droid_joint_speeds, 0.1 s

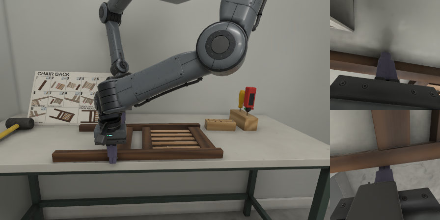R joints -13 0 -123 63 42 -60 22, -185 87 18, 9 15 -99, 89 -46 2, 0. L joints -21 71 -70 99 -3 -20 -33, -14 393 23, -7 -13 -99, 88 -47 0, 0. Torso joints 656. Base. Camera -401 -497 349, 57 78 -25, 81 -58 4

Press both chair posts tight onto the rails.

[0.01, 0.01, 0.01, 0.01, 0.01, 0.00, -0.02, 0.95, 0.01, 0.00, 0.00, 0.01, -0.01, 0.00, 0.00, 1.00, -0.001, 0.000, 0.000, 0.00]
